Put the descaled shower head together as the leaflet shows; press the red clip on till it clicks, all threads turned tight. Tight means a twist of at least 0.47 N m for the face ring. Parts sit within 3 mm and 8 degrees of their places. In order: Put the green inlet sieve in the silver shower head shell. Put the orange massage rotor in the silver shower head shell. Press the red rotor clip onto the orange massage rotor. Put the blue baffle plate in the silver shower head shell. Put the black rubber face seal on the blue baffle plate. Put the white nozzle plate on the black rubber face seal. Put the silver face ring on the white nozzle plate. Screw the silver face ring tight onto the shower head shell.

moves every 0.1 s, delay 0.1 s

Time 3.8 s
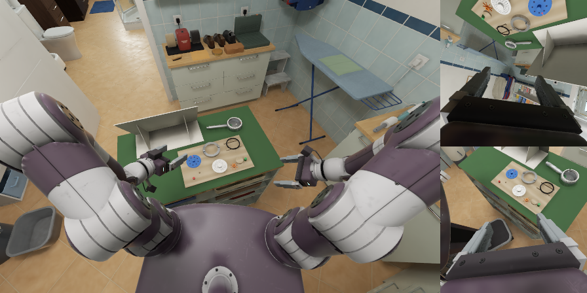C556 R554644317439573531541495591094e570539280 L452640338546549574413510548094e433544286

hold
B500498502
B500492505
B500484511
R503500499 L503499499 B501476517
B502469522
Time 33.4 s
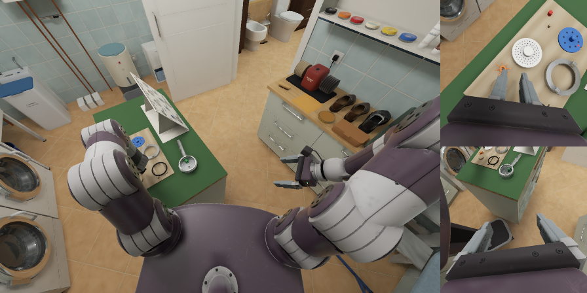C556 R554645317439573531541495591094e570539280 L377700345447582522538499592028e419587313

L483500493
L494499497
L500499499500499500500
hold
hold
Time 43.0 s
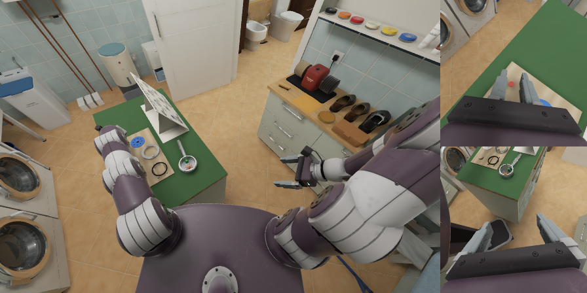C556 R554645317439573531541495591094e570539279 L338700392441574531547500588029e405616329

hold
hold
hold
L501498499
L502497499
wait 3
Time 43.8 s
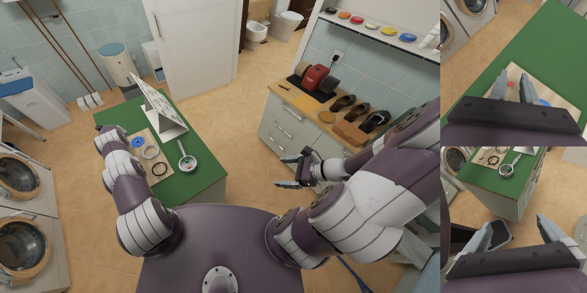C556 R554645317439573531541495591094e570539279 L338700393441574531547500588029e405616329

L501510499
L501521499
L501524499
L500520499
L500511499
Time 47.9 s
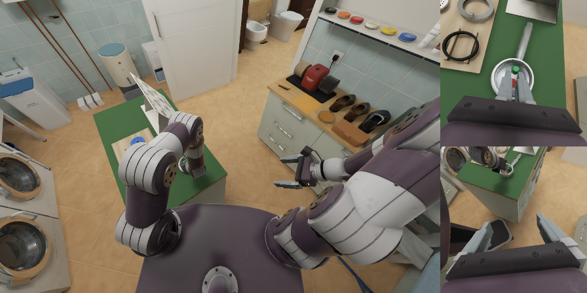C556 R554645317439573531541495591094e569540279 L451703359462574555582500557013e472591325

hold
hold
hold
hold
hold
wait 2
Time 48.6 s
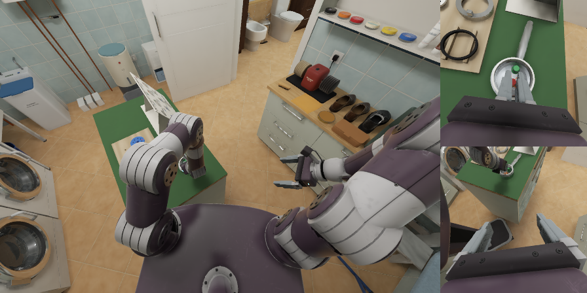C556 R554645317439573531541495591094e569540279 L451703359463575555582500557013e472591325

L499500499
L498500499
hold
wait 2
L500499499503500502500
L500500499505500504500
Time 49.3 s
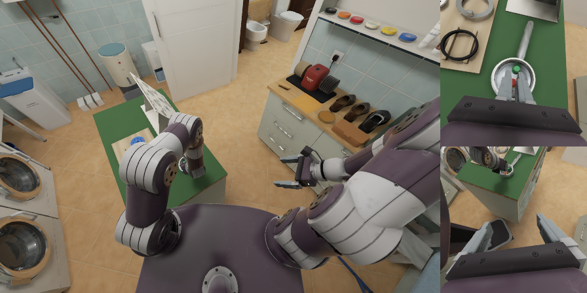C556 R554645317439573531541495591094e569540279 L451703359462574556582500557013e473592325

L500500499506500505500
L500500499506500504500
L500506499
L499512499
L499512499
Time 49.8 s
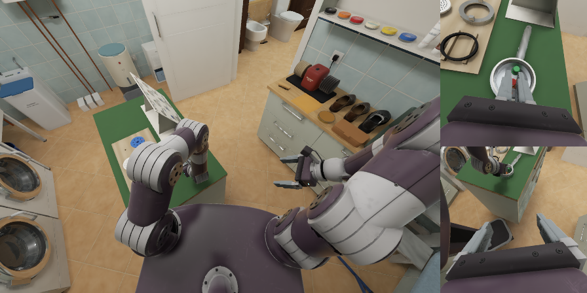C556 R554645317439573531541495591094e569540279 L451706359458567561582500557013e476599325

L499508499
L500507499500500500500
L499507500
hold
hold
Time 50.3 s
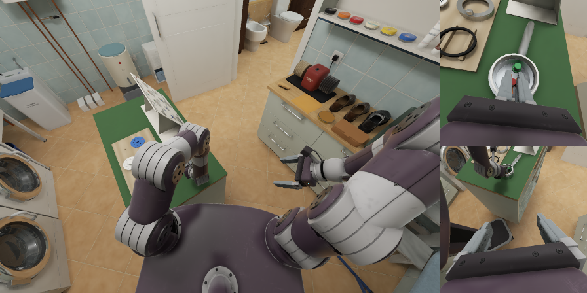C556 R554645318439573531541495591094e569540280 L451709360457566562582500557013e476602326

L499501499
L499499499
L499496499
L499494499
hold
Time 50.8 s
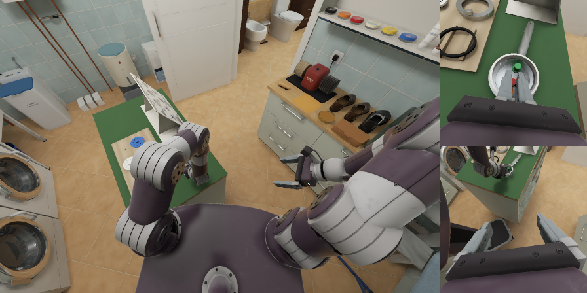C557 R554645317439573531541495591094e569540279 L451708359458567561582500557013e476600325

hold
L500498500
hold
hold
hold
hold
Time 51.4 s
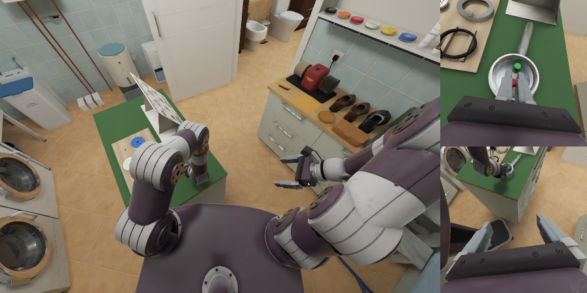C556 R554645317439573531541495591094e569540279 L451708359458567561582500557013e476600325

L499501498
L499504499500500500510
L499503499500500500507
hold
hold
L500497499
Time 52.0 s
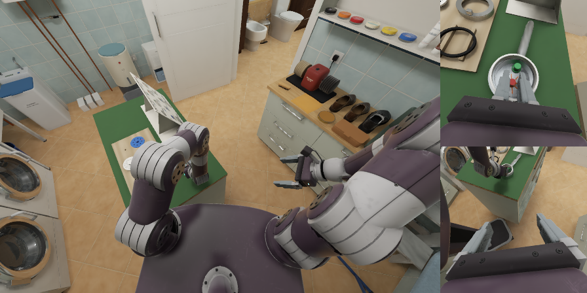C556 R554645317439573531541495591094e569540279 L451709359458567561582500557020e476601325

L500486499
L498473500
L490467503
L481469508500500500500e476470494
L469482515499501499500e462482496
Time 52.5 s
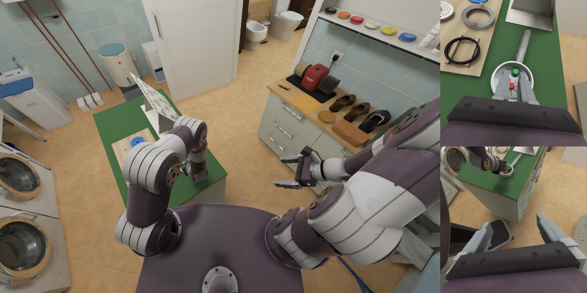C556 R554645317439573531541495591094e569540279 L448698360458567561582500557020e471589323

Re500499500 L458495520499501499500e454494498
L453501522498502498500e452501500
Re501500500 L454502523498502498500e455501501
L455503522497503498500
L455502522496503498500
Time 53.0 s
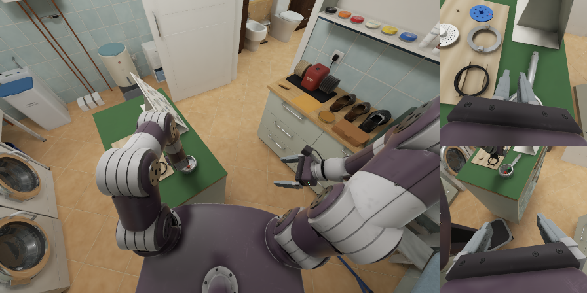C556 R554644317439573531541495591094e569539279 L426695372462570560584500554020e447587324

L455501522496504498500
L456502522497505497500
L462502519497504498500
L469502515498503498500
L473500514498504499500
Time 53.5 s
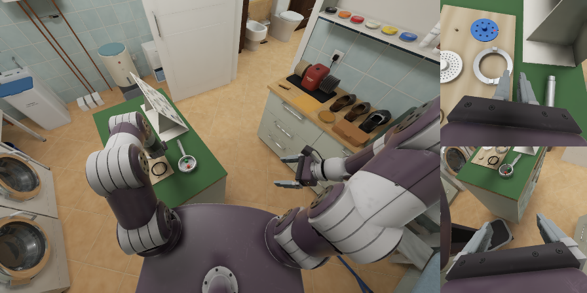C557 R554644317439573531541495591094e569539279 L404697383469576557588500548020e432592321

L473499513499505499500
L472500513500505499500
Re501500500 L471500513500504499503e493540483
Re501500501 L466500517501506500500e482524503
Re502500501 L459501522502507501508e473520513
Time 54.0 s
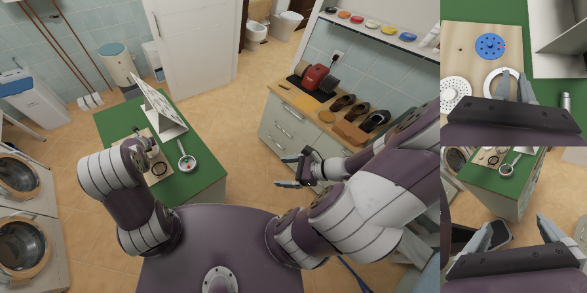C556 R554644317439573531541495591094e569539280 L389698391475578558591500540023e427611310

Re502500501 L456502522505508502500e470522513
L457501521507509502505
L463500518508508502500
L472499513507506502500
L484499508504504502500
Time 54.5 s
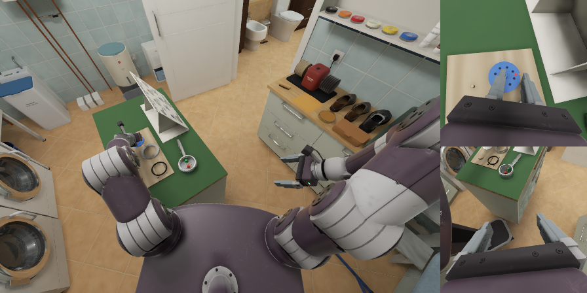C557 R554643317439573531541495591094e570538279 L368699402482571568596499526034e414623315

hold
hold
hold
hold
L500499499
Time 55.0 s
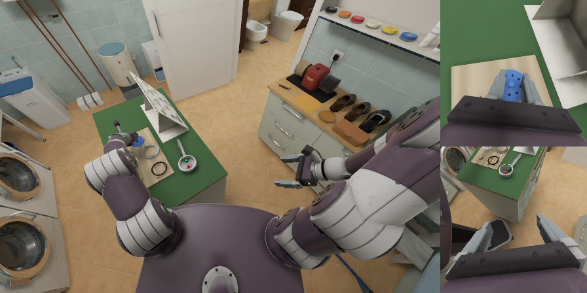C556 R554643317439573531541495591094e570538279 L365699404483570570597500524034e412624316

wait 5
L501498499
L502498500
hold
hold
hold
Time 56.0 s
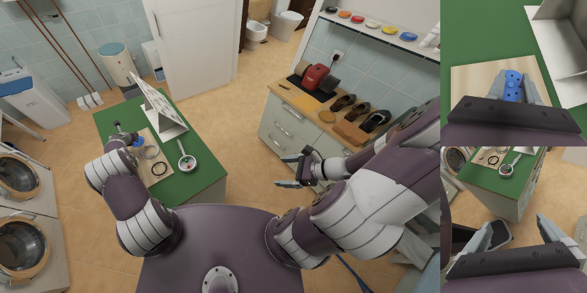C556 R554643317439573531541495591094e570538279 L365699404483570570597500524034e412624316

Re501500500 L500509499501499500500e498505503
Re501500501 L500520500501498500500e498512505
Re502500501 L501523499e498516504
Re502500501 L501518499500499500500e499514503
L501510498e499508501
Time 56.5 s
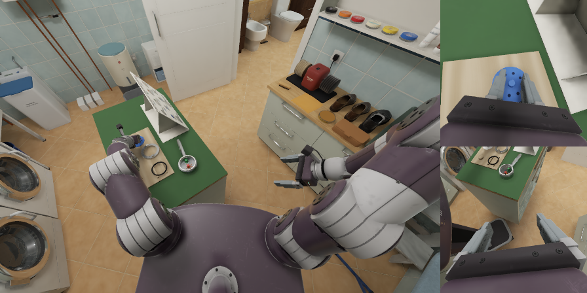C557 R554644317439573531541495591094e570538280 L365707404482569570597500526034e412630317

L501503498
hold
L501499499500500500466
hold
hold
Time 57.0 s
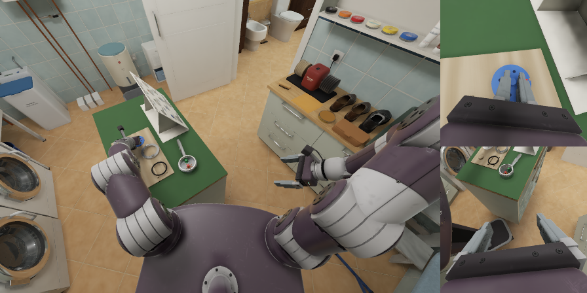C556 R554644317439573531541495591094e570538280 L365708404481569570597500526015e411630318

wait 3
L500487499
L501474499500501500500e498469503
Re500501500 L508463496500504500500e498457501
L516462493499508500500
L526474488499514501500
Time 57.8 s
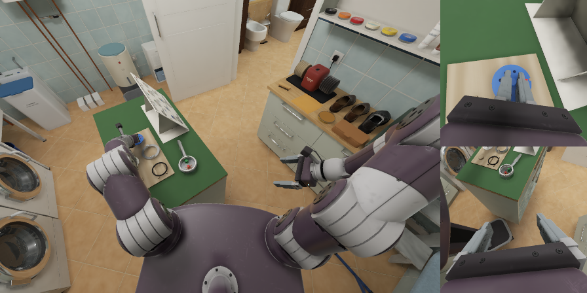C557 R554644317439573531541495591094e570539280 L367698403484569570597500523015e412617316

L531486486499518501500e504479492
Re500501501 L535496485499520500500
L535498485498520500500
L536500484498520500500
L536497483499520500500
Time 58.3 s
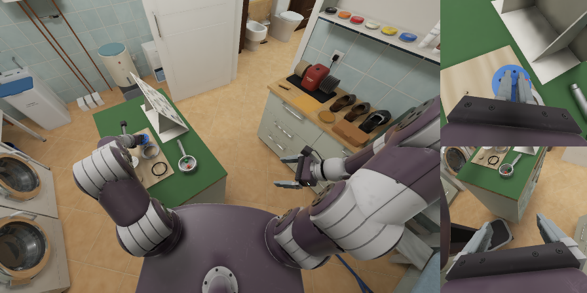C557 R554644317439573531541495591094e570539280 L383693396505571570600502491015e415609312

L536498483499520500500
L535498483499520500500
L535499483499520501500
L535499483498520501500
L535498482498520500500
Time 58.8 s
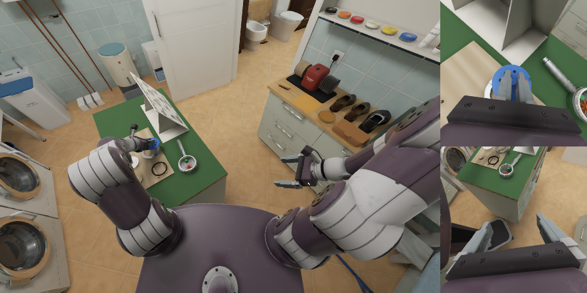C556 R554644317439573531541495591094e570539280 L402693387527573563590504457015e418604310

L535498482499520500500
L535499482499520500500
L534498482499520500500
L534498481498520500500
L534498481498520501500
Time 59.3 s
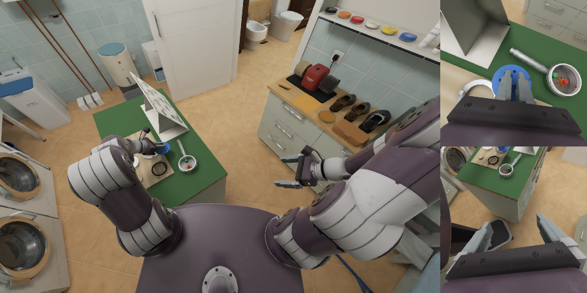C556 R554644317439573531541495591094e570539280 L420693379546575548570503429015e422601310

L534499481498520501500
L533498481499520500500
L533498481499520500500
L533498481499520501500
L532499481498519501500
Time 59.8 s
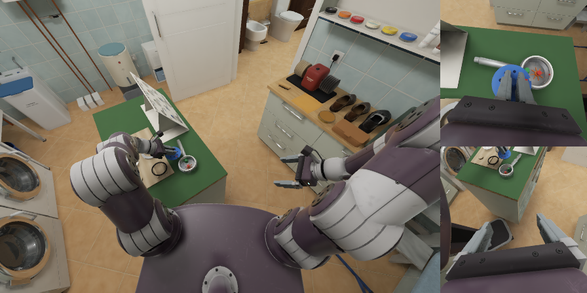C556 R554644317439573531541495591094e570539280 L437693369558577528541502409015e427598311

L532499481498519501500
L530501481499519500500
L526505484499516500500e510501508
L517513489499510500500e505507510
L507517495499504500500
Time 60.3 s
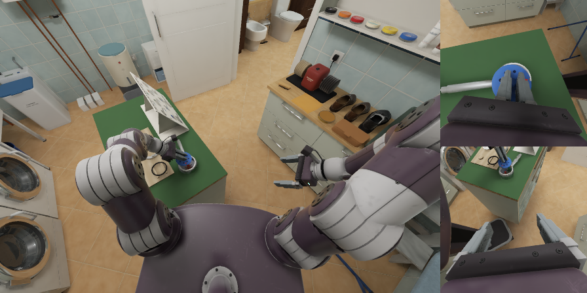C556 R554644317439573531541495591094e570539280 L452695361562578507510500401015e433599315

L501512498500501499500
hold
hold
hold
hold
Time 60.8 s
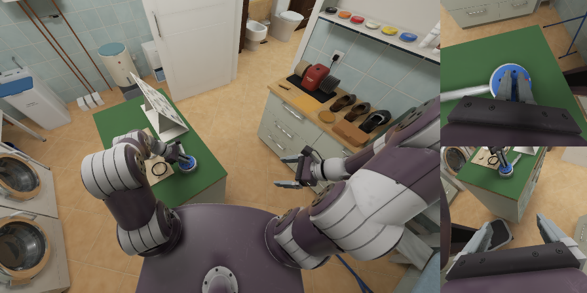C556 R554644317439573531541495591094e570539280 L453699360563578505508500400015e432601316

hold
hold
hold
hold
L499499499
hold
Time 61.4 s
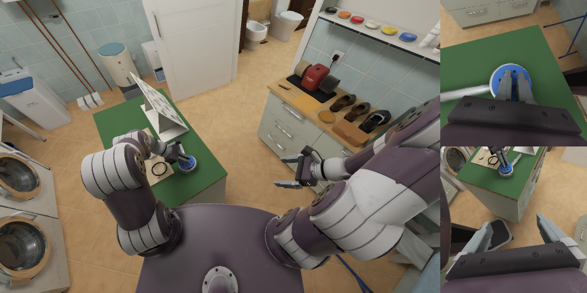C556 R554644317439573531541495591094e570539280 L453699360563578505508500400015e432601316

hold
hold
L499501499500499501500
L499503499
L500504499500499501500
L500504499
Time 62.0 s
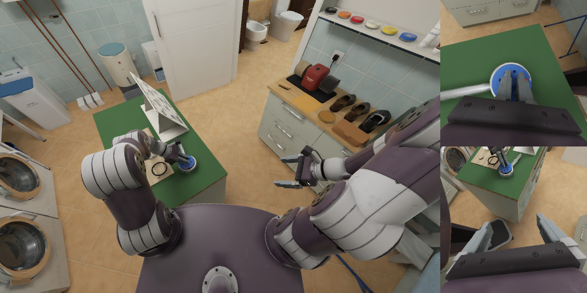C556 R554644317439573531541495591094e570539280 L453700360562578506509500400015e432602316

L501504499
L502502499
L503502499
L502502499
L500502499501500497500
